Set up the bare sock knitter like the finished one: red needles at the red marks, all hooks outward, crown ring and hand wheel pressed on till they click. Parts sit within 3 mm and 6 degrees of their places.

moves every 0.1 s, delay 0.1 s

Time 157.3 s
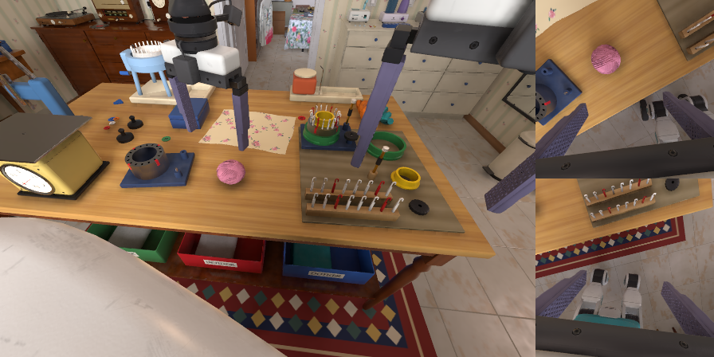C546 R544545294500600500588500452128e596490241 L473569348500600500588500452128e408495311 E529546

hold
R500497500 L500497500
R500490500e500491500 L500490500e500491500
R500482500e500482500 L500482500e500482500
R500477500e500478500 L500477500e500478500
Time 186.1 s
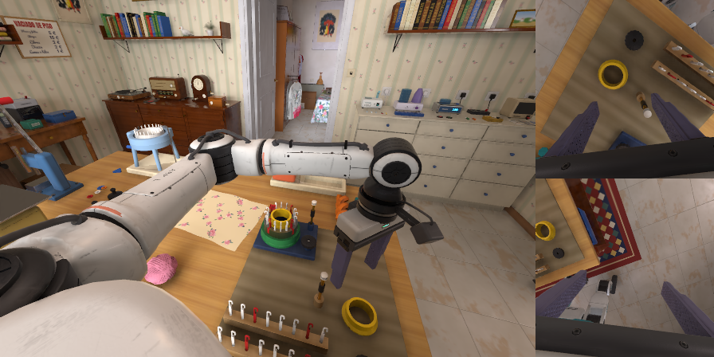C531 R609550247500600500570500428128e608505176 L549605322499600500410499457089e478545343 E546532

L514551494500505498500
L505541498
L501529501500500499500
L500516501
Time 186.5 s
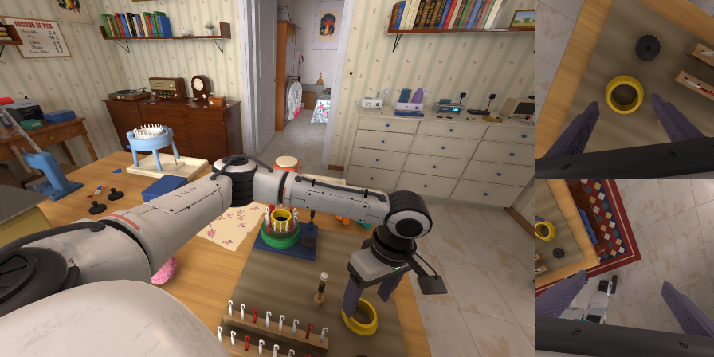C531 R609550247500600500570500428128e608505176 L556626318500600500406500466089e484555339 E546532

hold
hold
hold
L500508501
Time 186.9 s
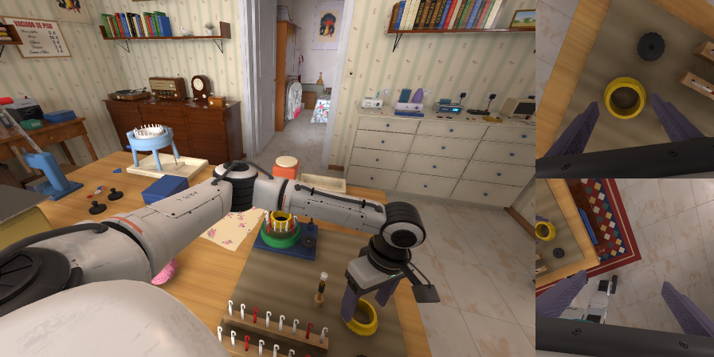C531 R609550247500600500570500428128e608505176 L556630318500600500406500465089e484557339 E546532

L500515501
L499517500
L500515500
L500509500
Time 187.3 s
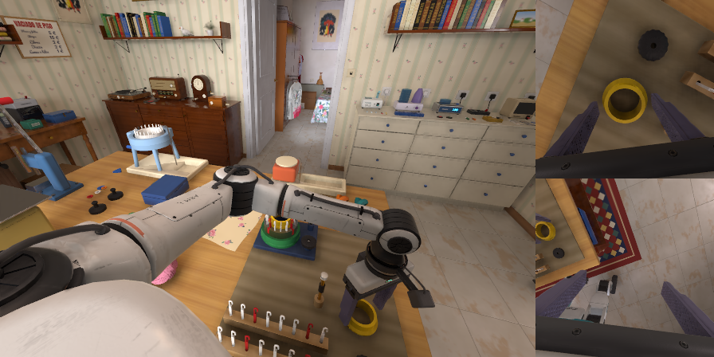C531 R609550247500600500570500428128e608505176 L556635318500600500406500465089e484560338 E546532

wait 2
L500500500500500500460
L500500500500500500460
L500500500500500500460
hold
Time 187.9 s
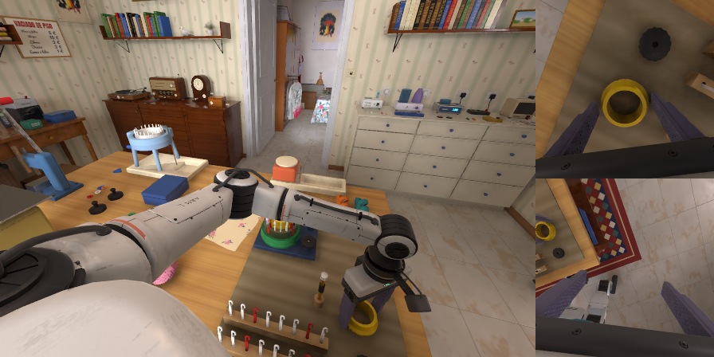C531 R609550247500600500570500428128e608505176 L556637318500600500406500465089e484561338 E546532

hold
L500500500500500500460
L500500500500500500490
L500500500500500500490
L500500500500500500490
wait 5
L500490500
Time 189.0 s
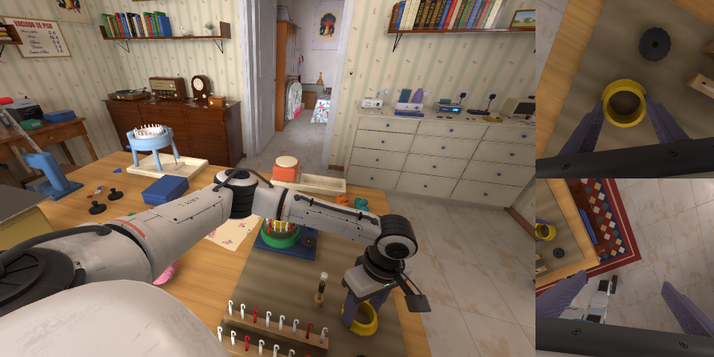C531 R609550247500600500570500428128e608505176 L556637318500600500406500465066e484561338 E546532

L500478500
L498465501500499500500e499481505
L496454502500496500500
L490445505500493500500
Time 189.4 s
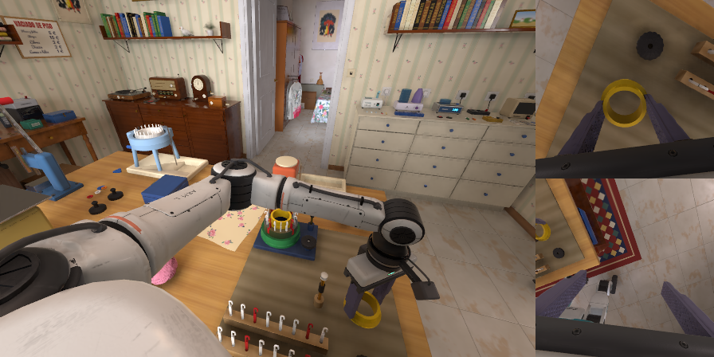C531 R609550247500600500570500428128e608505176 L556626319500600500407501464066e484556339 E546532

L483443508500490501500
L472448514499486501500
L462458518499482501500
L452473522500480501500e452486511
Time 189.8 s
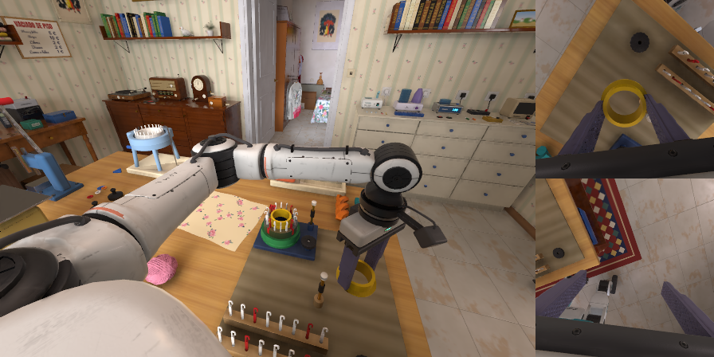C531 R609550247500600500570500428128e608505176 L546602323501600500415501448066e476546343 E546532

L445487525500479501500e443491508
L442496525499479501500
L441499525499479501500
L440501524500479501500
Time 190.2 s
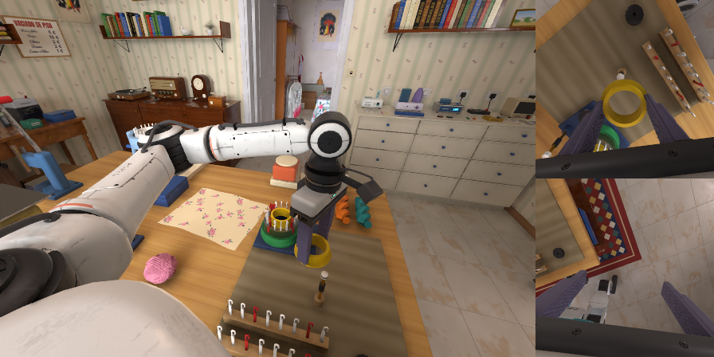C531 R609549247500600500570500428128e608505176 L522596334501600500435500424066e453541346 E546532

L440501524500479501500
L440501523500479501500
L440501522500479501500e442494475
L440501520500479501500
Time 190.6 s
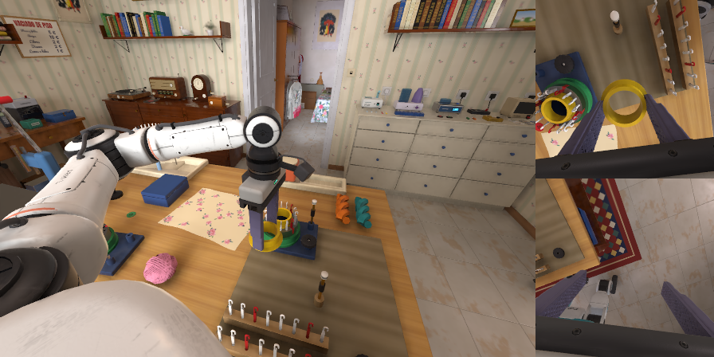C531 R609549247500600500570500428128e608505176 L496596344501600500463500407066e425542340 E546532

L439501519500479501500
L439501518500480501500
L439501518500480500500
L438502517500479500500e465497462
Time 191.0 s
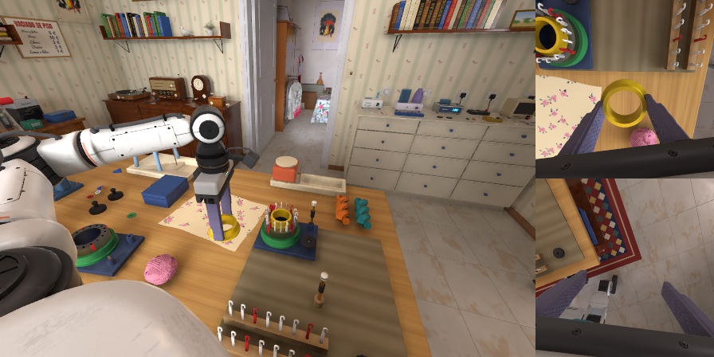C531 R609550247500600500570500428128e608505176 L469598352500600500494500400066e402540326 E546532

L438502516500479501500
L438502515500479501500
L438502514501479501500
L438503513501479501500e484497470
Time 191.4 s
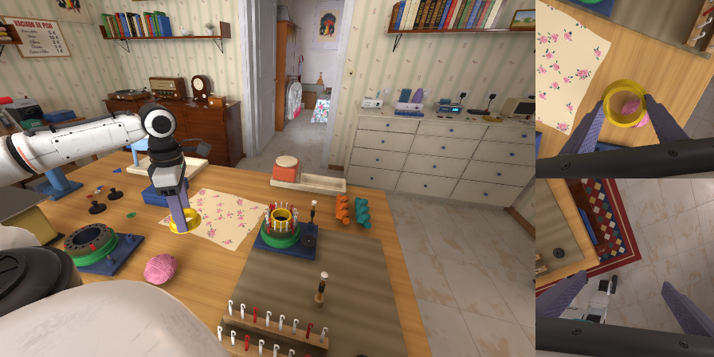C531 R609549247500600500570500428128e608505176 L441598359501600500526499404066e389537309 E546532

L438504512500479501500e488499475
L438505511500479501500e491499479
L437505510500479501500e493498482
L437506509500480500500e495499486
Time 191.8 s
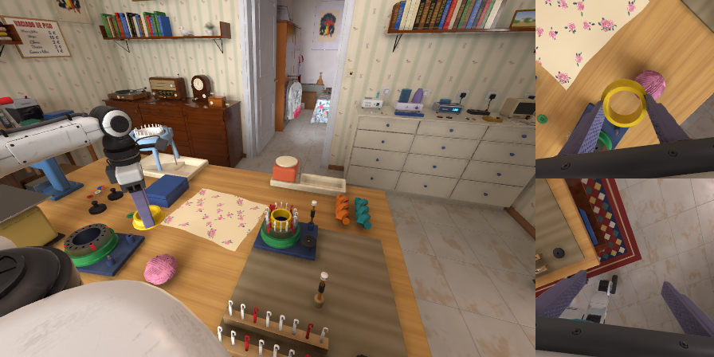C531 R609550247500600500570500428128e608505176 L414600364500600500556499417066e383537297 E546532

L438508508501480500500e496502489
L438509507501480501500
L438511507500482501500
L439514506500485501500
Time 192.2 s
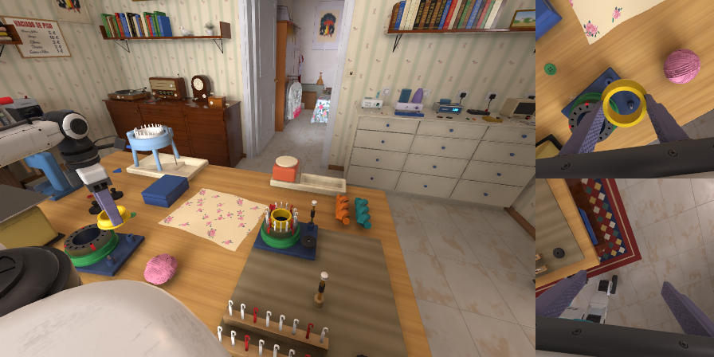C531 R609550247500600500570500428128e608505176 L386604368501600500578499438066e381537293 E546532

L442518505501489501500
L453522504501494502500
L465525503500497502500
L481524503500499501500
